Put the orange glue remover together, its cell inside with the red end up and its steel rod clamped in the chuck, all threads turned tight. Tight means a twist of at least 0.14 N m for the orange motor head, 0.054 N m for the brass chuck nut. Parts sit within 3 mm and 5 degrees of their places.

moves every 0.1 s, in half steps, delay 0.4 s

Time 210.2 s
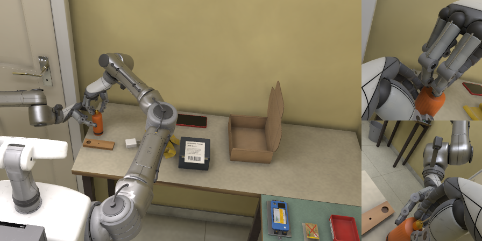C540 R431777590499600501406500466020t516533635i525569635m507569635r489543571e497731523 L429790589586550492490501400033t515474634i526424635m506425635r489453560e313732531

Lt505458482
Rt501504500i500499501m500497500 Lt505458483
Rt501506500i500497501m500495500 Lt505458483
Ri500496500m500495500 Lt505458483
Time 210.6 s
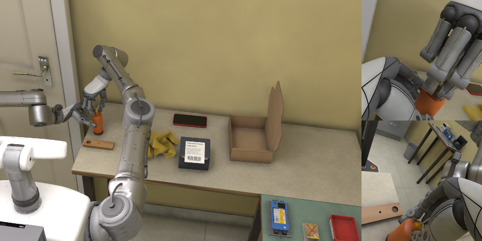C540 R430777589499600500420499440020t516533635i525569635m507569635r489543571e478730527 L429790589586550492490501401034t515474634i526424635m506425635r489453560e313732532

Rt500501500i500493500m500495500 Lt505458482
Ri500494500m500495500 Lt505458482
Ri500494500m500495500 Lt505458483
Ri500498499m500494499 Lt505458483
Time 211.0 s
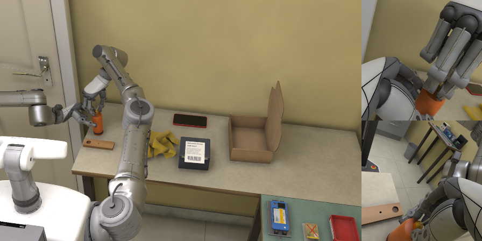C540 R430777589499600500420499440013t516536635i525566636m507564636r489543571e477730527 L429790589586550492490501401033t515474634i526424635m506425635r489453560e313732531

R503500497t501507498i499496498m500498498 Lt505458483
Rt501513497i499495498m499497498r500500498 Lt505458483
Rt501513496i499494498m499497497r500500497 Lt505458483
R503500497500508500500t501511497m500496498r500500497 Lt505458482
R501498498501528498500t501510497m500495498r500500497 Lt505458482
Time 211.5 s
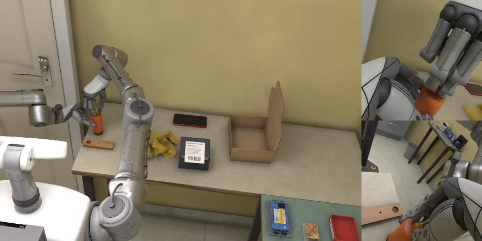C540 R430777589499600500420499440008t516536635i526561636m507560636r489543571e477730527 L429790589586550492490501401033t515474634i526424635m506425635r489453560e313732532

R502498496500554500500t501511497i498494498r500500497e588494490 Lt505458483
R503498497500578500500t501512496i498493498r500500497 Lt505458483
R503500497499592502500t501514495i498492497r500501497 Lt505458482
R502500496501598503500t501514495m500495497r500501497e607464459 Lt505458482
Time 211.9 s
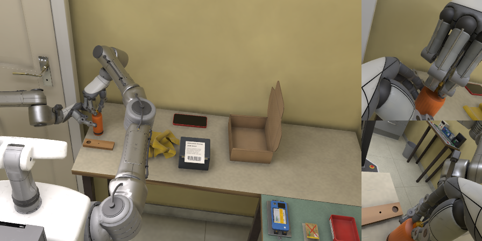C540 R430777590500600500415500447006t516538634i526561636m507560635r489543568e482731526 L429790589586550492490501401033t515474634i526424635m506425635r489453560e313732532

R502498496501600503500t501514496i498491497r500501497 Lt505458483
R502498496501598503500t501514495r500501497 Lt505458483
R501498498501594503500t501514496e523416464 Lt505458483
R499498497502590501500t501513496r500501499 Lt505458482
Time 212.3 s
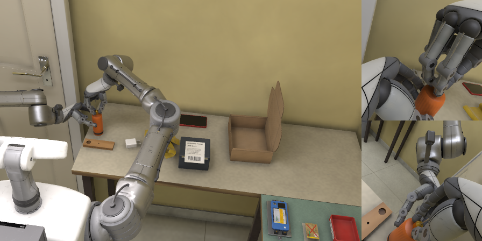C540 R431777589501600499400501497005t517538634i526561636m507559635r489544564e500728522 L429790589586550492490501401033t515474634i526424635m506425635r489453560e313732531

R499498497502588501500t501513496r500501499 Lt505458482
R499500497502590501500t501513495 Lt505458483
R499500497502596501500t501513496 L501518498t505458483
R499500497503600499500t500513496 Lt505458483
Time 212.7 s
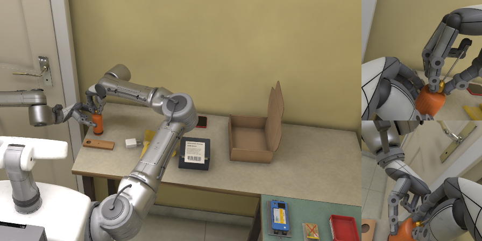C540 R431777589501600499427501568005t517539634i526561636m507559635r489545561e511708512 L429790589586550492490501401033t515474634i526424635m506425635r489453560e313732531

R498498499503600499500t500513496 Lt505458482
R498498499501600498500t500513495e416486521 Lt505458482
R500500500501600498500t500513495m500495498 Lt505458483
R500498500501600498500t500513495e396494520 Lt505458483
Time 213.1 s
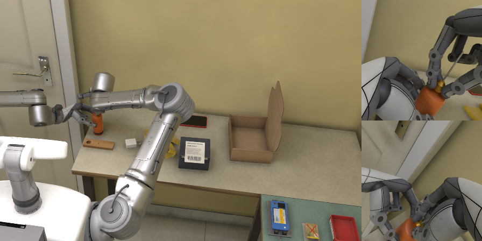C540 R431777589499600499477501597005t517539634i526561636m507560635r489546560e507701511 L429790589586550492490501401033t515474634i526424635m506425635r489453560e313732532

R500498500499598497500t500513495 Lt505458483
R500498500499600497500t500514496 Lt505458482
R500498500499596497500t501514496e398526517 Lt505458483
R499498497499564497500t501515496 Lt505458483
